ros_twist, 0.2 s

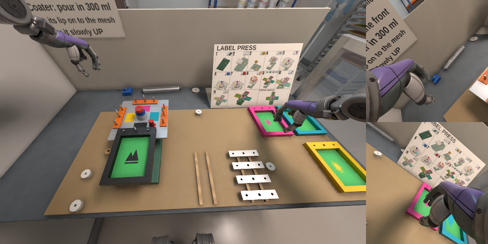R 460 -401 97, -2 0 -100, 100 1 -2, 38, tips 15 20 125, 24 73 125, 7 73 125, -10 40 66. L 660 338 230, 0 0 -100, -96 26 0, 38, tips 15 -20 125, 24 -74 125, 6 -74 126, -10 -41 66. Base. Head -2 50. Camera 177 -3 463, 65 -3 -76, -4 -100 0

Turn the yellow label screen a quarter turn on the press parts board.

right_twist: {linear: {x: -0.060, y: -0.226, z: -0.037}, angular: {x: 0.00, y: 0.00, z: 0.00}}
right_gripper: {position: 0.038}
right_thumb: {thumb_x: 0.000, thumb_y: 0.000, thumb_z: 0.000}
right_index: {index_x: 0.000, index_y: 0.000, index_z: 0.000}
right_middle: {middle_x: 0.000, middle_y: 0.000, middle_z: 0.000}
right_ring: {ring_x: 0.000, ring_y: 0.000, ring_z: 0.000}
left_twist: {linear: {x: 0.000, y: 0.000, z: 0.000}, angular: {x: 0.00, y: 0.00, z: 0.00}}
left_gripper: {position: 0.039}
left_thumb: {thumb_x: 0.000, thumb_y: 0.000, thumb_z: 0.000}
left_index: {index_x: 0.000, index_y: 0.000, index_z: 0.000}
left_middle: {middle_x: 0.000, middle_y: 0.000, middle_z: 0.000}
left_ring: {ring_x: 0.000, ring_y: 0.000, ring_z: 0.000}
cmd_vel: {linear: {x: 0.000, y: 0.000}, angular: {z: 0.00}}
head: {pan: 0.00, tilt: 0.00}
